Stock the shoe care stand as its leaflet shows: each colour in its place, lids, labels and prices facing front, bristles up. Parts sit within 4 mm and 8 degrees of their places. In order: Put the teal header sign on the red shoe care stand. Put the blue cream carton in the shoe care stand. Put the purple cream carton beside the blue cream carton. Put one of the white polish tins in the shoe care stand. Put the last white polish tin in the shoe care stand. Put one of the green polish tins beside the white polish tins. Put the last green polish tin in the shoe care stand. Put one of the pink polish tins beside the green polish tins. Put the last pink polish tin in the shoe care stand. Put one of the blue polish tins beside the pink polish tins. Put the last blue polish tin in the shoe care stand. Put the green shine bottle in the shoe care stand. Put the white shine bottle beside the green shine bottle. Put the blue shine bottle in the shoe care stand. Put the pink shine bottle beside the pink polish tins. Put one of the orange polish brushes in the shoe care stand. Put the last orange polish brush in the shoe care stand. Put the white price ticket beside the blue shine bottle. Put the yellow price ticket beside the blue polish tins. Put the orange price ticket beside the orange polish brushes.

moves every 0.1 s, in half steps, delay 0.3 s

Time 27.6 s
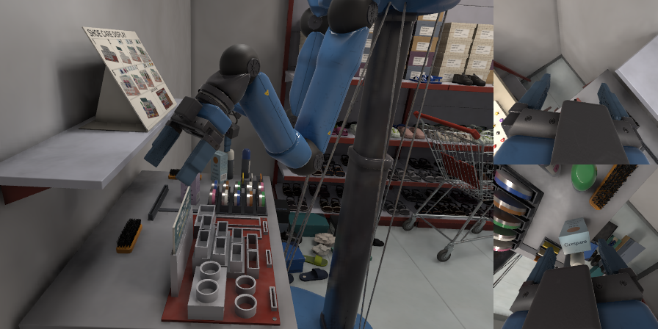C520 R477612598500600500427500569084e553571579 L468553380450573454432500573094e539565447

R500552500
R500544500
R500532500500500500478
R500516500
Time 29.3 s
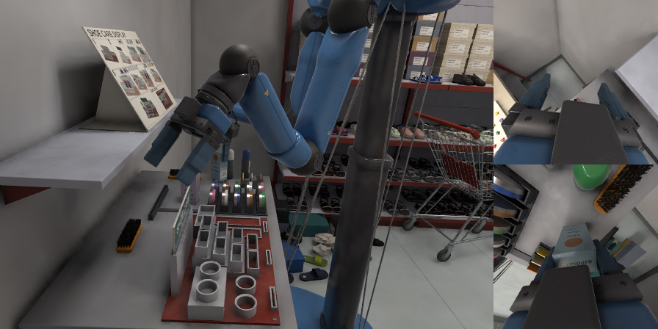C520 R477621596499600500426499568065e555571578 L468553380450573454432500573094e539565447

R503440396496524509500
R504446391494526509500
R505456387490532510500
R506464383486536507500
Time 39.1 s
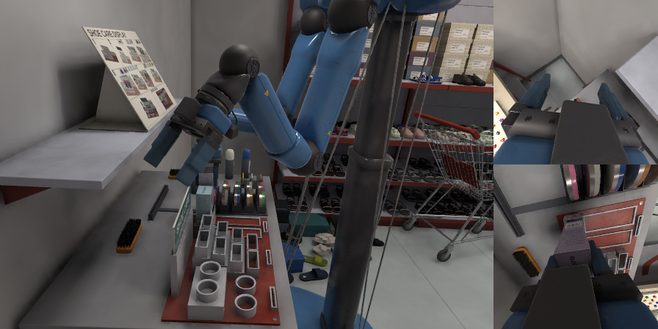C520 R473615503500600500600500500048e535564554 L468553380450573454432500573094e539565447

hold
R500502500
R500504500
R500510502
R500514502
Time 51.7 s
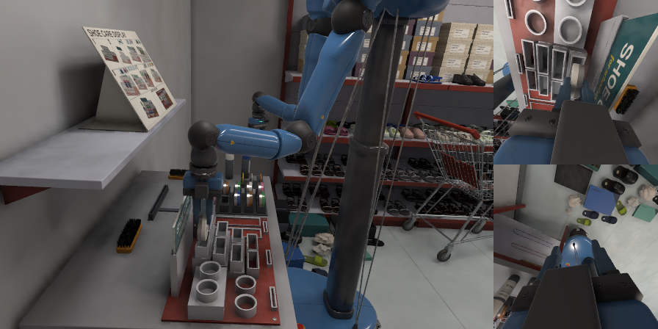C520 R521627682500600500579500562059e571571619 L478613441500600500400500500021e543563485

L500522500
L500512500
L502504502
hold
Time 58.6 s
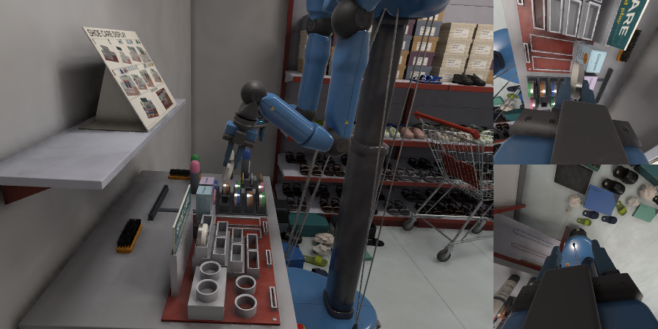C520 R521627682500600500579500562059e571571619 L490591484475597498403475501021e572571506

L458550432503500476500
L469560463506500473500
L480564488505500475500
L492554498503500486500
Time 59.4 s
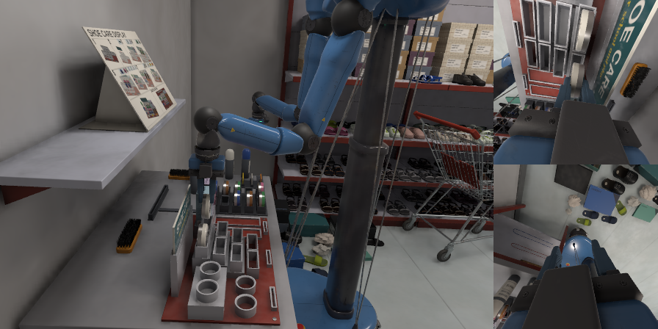C520 R521627681500600500579500562059e571571619 L477609463500600500400500500021e549567495

hold
L498502500
L500504500
L500512500
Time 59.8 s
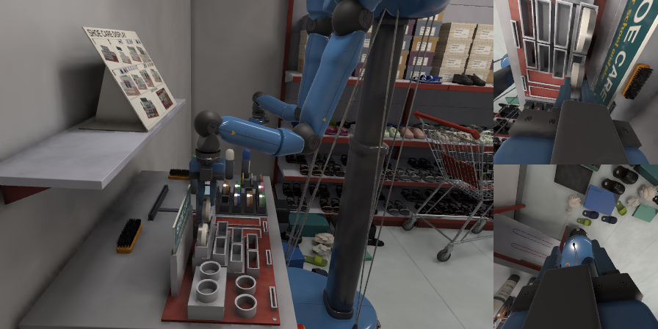C520 R521627681500600500579500562059e571571619 L478610463500600500400500500021e549567495

L502522500
L502526500
L500528498
L500528500
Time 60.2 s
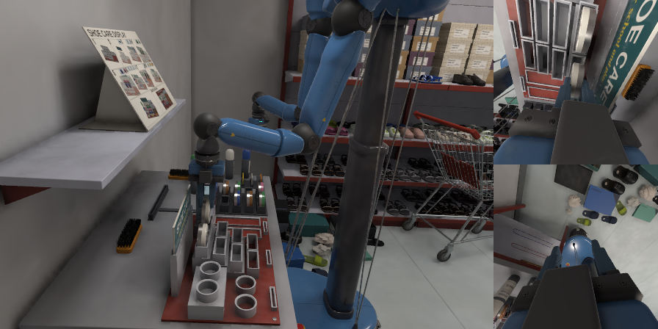C520 R521627682500600500579500562059e571571619 L477613463500600500400500500021e550567495

L500522500
L500512500
hold
hold
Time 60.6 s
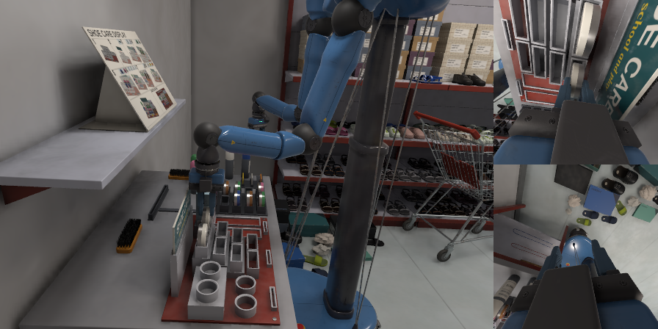C520 R521627681500600500579500562059e571571619 L477619463500600500400500500021e550567495

L502500502502500500510
hold
hold
hold
hold
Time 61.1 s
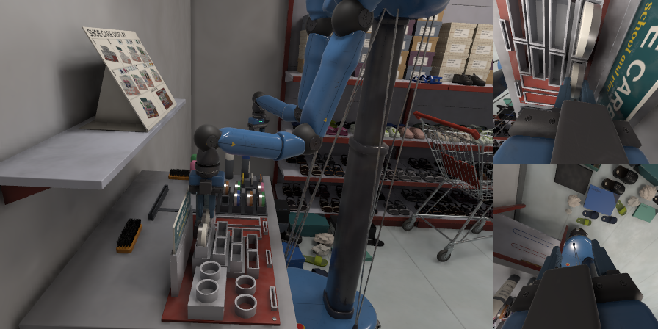C520 R521627681500600500579500562059e571571619 L477620462500600500400500500021e550567495

hold
L500488498
L500468498
L507452505
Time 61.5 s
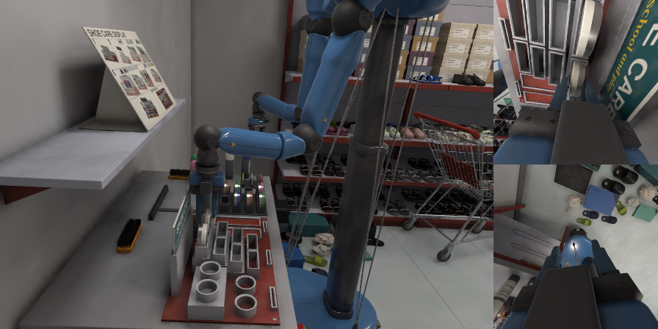C520 R521627682500600500579500562059e571571619 L478620463500600500400500500031e550567495

L521446516498500502500
L542450535497500505503
L562460557499500506500
L572480576501500506500
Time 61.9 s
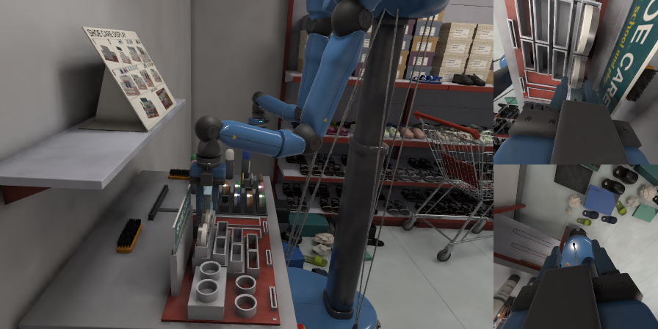C520 R521627681500600500579500562059e571571619 L480611464499600500400499500031e552568496

L571502586503500505500
L565520593506500501500
L558532595509500498500
L554538597511500496500
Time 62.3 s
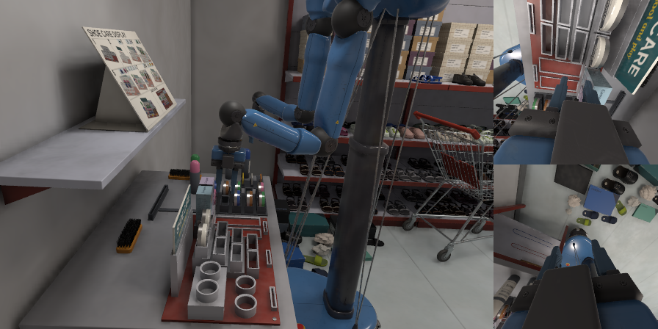C520 R521627682500600500579500562059e571571619 L492605477494600499400494500034e564571502

L554538595511500496500
L556536595507502495500
L556538595505502495500
L552540594505500495500
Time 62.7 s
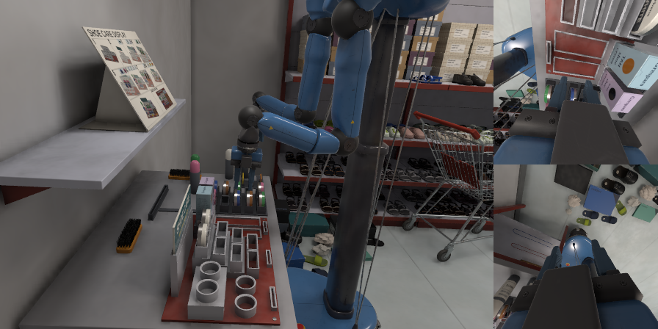C520 R521627682500600500579500562059e571571619 L506613501496600506400496500034e587571508

L549542589
L540540577502500498500
L527534558502500498500
L515522538
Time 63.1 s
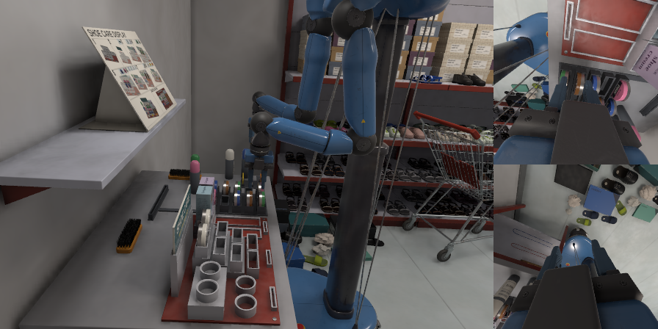C520 R521627682500600500579500562059e571571619 L518622522499600508400499500034e597568502

L507510516
hold
hold
L500520500
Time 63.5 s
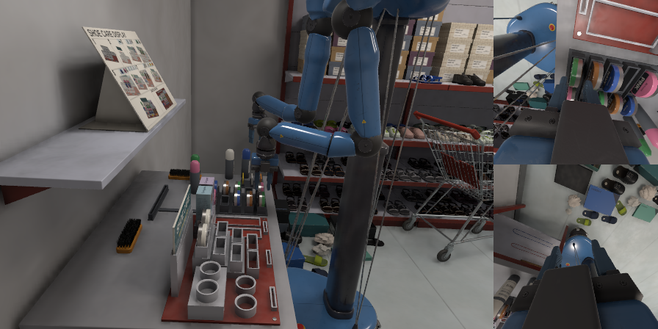C520 R521627681500600500579500562059e571571619 L522627530500600509400500500034e597568498

L500538502
L498538502
L498530500500500500478
L500516500
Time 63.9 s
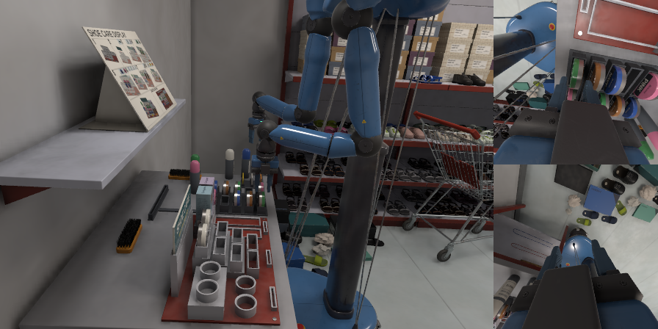C520 R521627682500600500579500562059e571571619 L522631531500600509400500500034e597568498

L500504500
hold
hold
hold
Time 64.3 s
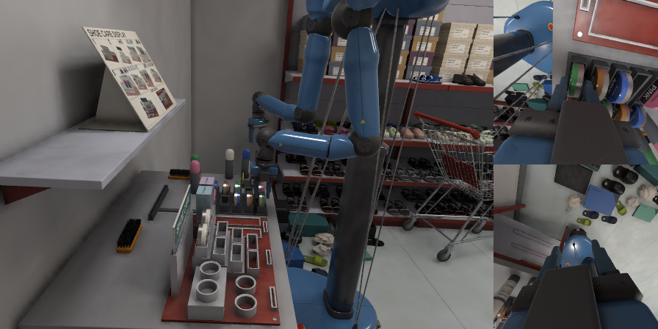C520 R521627682500600500579500562059e571571619 L522635531500600509400500500028e597568498

L500496500
L500482500
L500466500
L500456500
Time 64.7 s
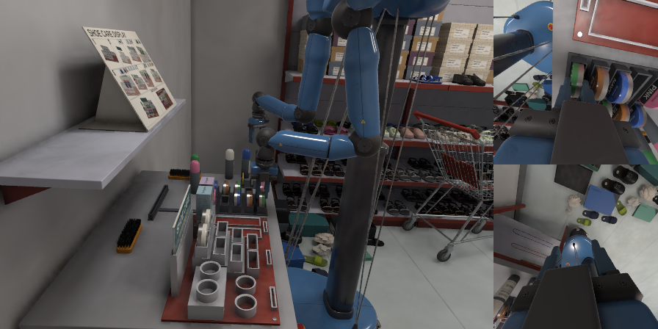C520 R521627682500600500579500562059e571571619 L522635531500600509400500500021e597568498

L500450498
L497438493
L489428484500500502500
L473424460499500504500
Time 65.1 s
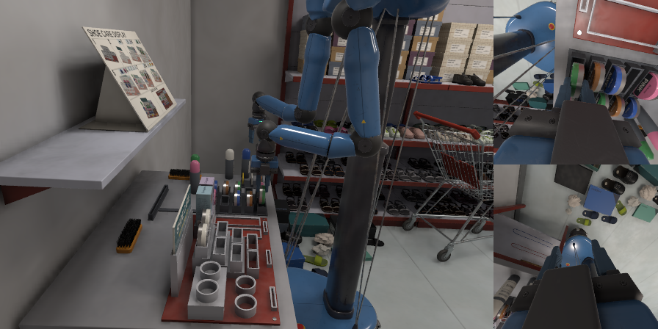C520 R521627681500600500579500562059e571571619 L522626530500600509400500500021e597568498

L460428435499500506500
L448444416496500507500
L440462404495500507500
L439476398493500507500
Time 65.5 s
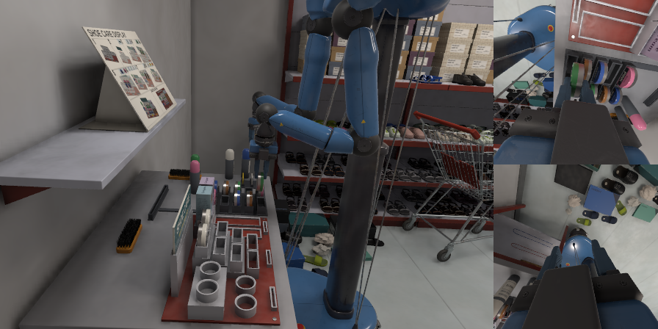C520 R521627682500600500579500562059e571571619 L518612524498600509400498500021e596568501

L438486392491498506500
L442494391491498506500
L447496389489500506500
L454496385489500504500
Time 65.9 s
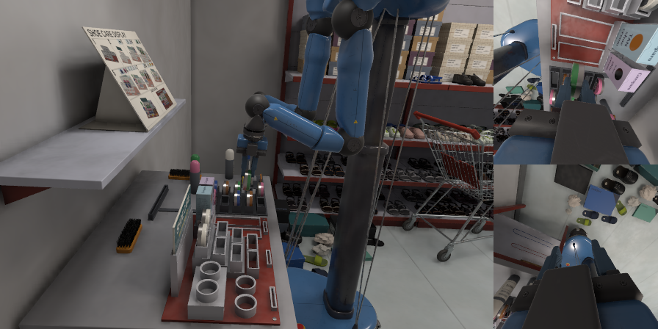C520 R521627682500600500579500562059e571571619 L505604503492600506400492500021e587570507

L462496382490498500500
L473496380493498496500
L481500380496500491500
L487510383500500488500
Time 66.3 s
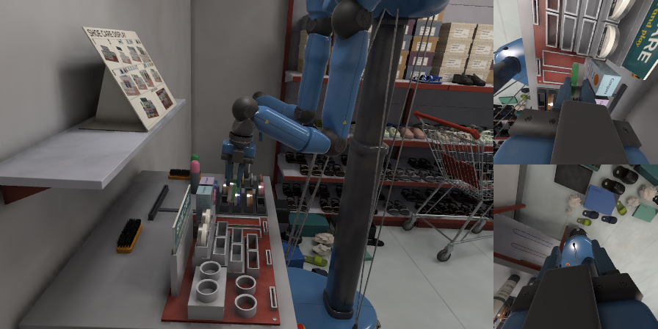C520 R521627682500600500579500562059e571571619 L494603478489599499401489500021e573571506

L487522391504500489500
L488538416504500493500
L493548444501500494500
L495546473
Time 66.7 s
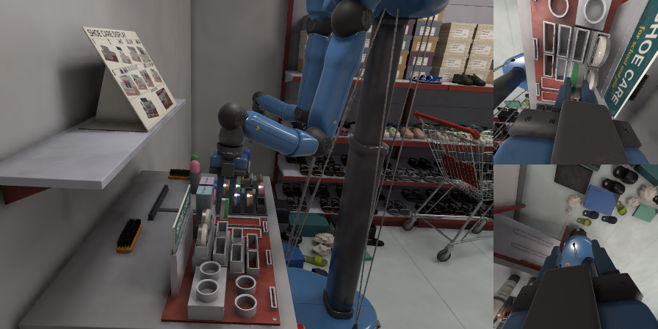C520 R521627681500600500579500562059e571571619 L490605449497600499400497500021e555568493

L497536493500500500500
L500520502
hold
L500500500
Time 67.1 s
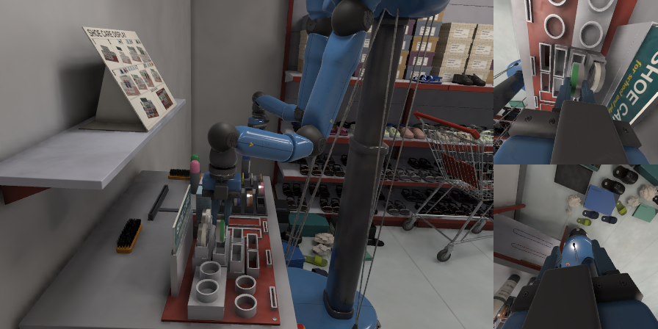C520 R521627681500600500579500562059e571571619 L489613441500600500400500500021e552567489

hold
hold
L500502498
L500506498
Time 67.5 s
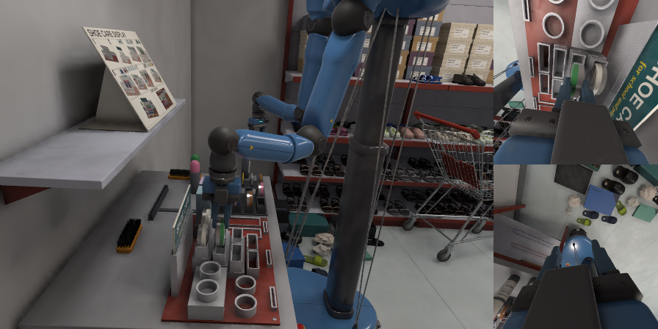C520 R521627681500600500579500562059e571571619 L489615441500600500400500500021e552567489

L500514500
L502522500
L500526500
L500526500
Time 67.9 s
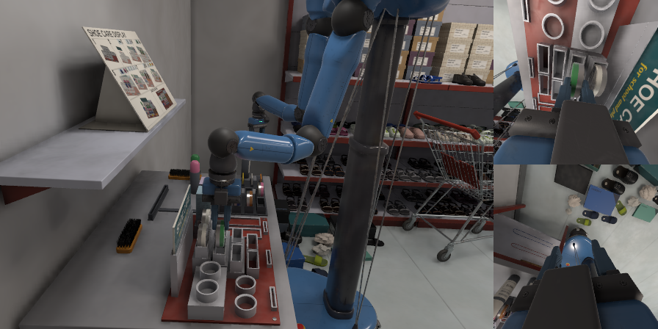C520 R521627681500600500579500562059e571571619 L489616441500600500400500499021e552567489

L500526500
L502524500
L500512500
hold
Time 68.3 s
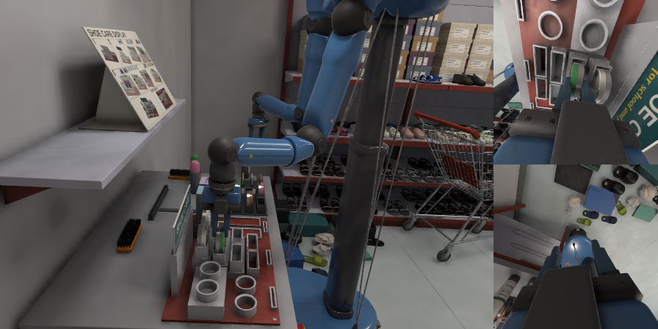C520 R521627681500600500579500562059e571571619 L489623441500600500400500500021e553567490

hold
L500502500500500500510
hold
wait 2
L500500500
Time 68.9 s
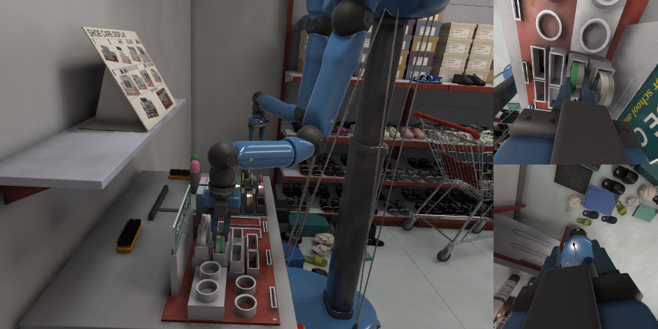C520 R521627682500600500579500562059e571571619 L489625441500600500400500500021e553567490

hold
L500488500
L500468500
L504450509
L510442522
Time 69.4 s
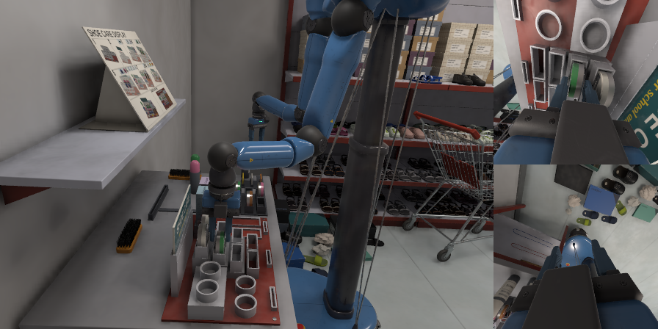C520 R521627681500600500579500562059e571571619 L489625441500600500400500500031e553567490

L517448546500500500503
L523460578
L526476603
L524492613
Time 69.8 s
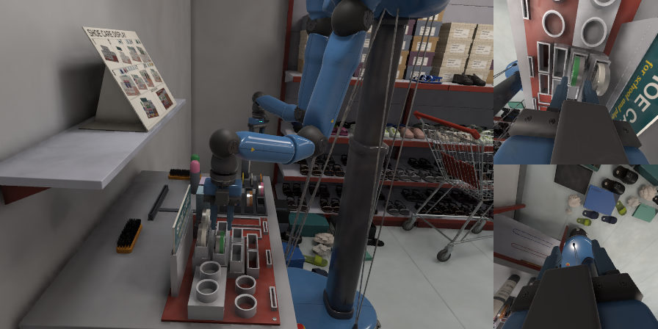C520 R521627681500600500579500562059e571571619 L490614445499600500400499499031e555568493

L519504616502500502500
L513512617504500503500
L507516618506500501500
L503518617506500499500
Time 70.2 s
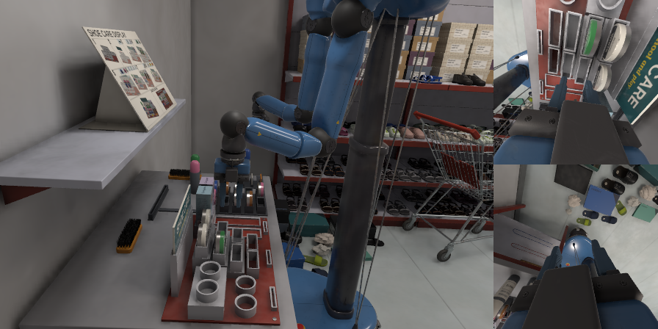C520 R521627682500600500579500562059e571571619 L495609467499600499400499500034e567571503

L501522618506502499500
L499522618506502499500
L499522618506500499500
L503524619506500499500
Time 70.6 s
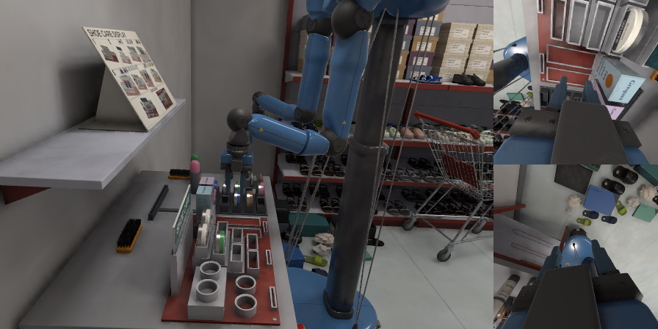C520 R521627681500600500579500562059e571571619 L497612490498600502400498500034e574571506

L505526617506500499500
L507528616506500499500
L509528616506500499500
L508530614
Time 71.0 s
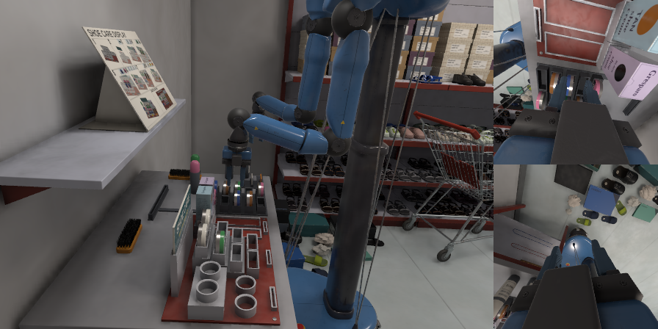C520 R521627682500600500579500562059e571571619 L497617516499600505400499500034e576571506

L505528597
L503524574
L501516547
L500508520
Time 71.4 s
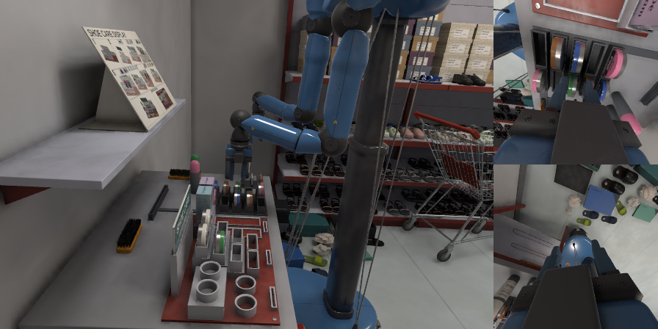C520 R521627681500600500579500562059e571571619 L499624544500600507400500500034e571571508

hold
L500500500502500498500
hold
hold
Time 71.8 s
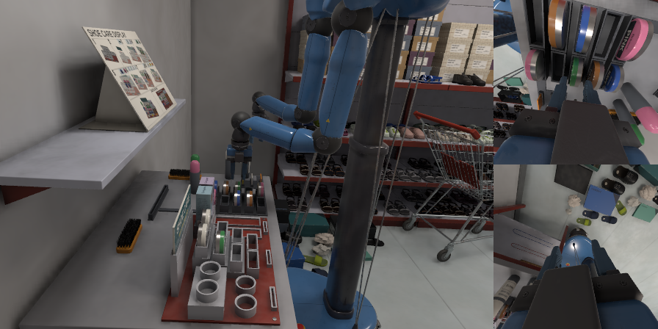C520 R521627682500600500579500562059e571571619 L499627552500600508400500500034e569571509

L500520500
L500538498
L500538498
L500530500500500502478
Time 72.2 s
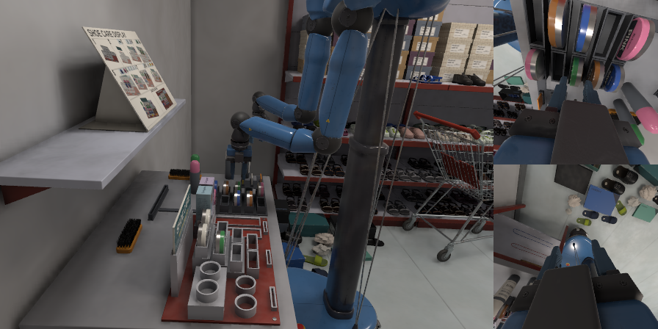C520 R521627681500600500579500562059e571571619 L499627552500600509400500500034e569571509

L500518500
hold
hold
hold
